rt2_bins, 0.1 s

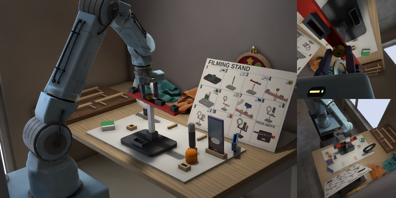R 523 129 207, 0 0 -100, -95 32 0, 37. Base. Camera -407 -1090 738, 58 74 -33, 77 -63 -7

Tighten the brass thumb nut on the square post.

0 128 125 128 128 128 168 125 128 128 128
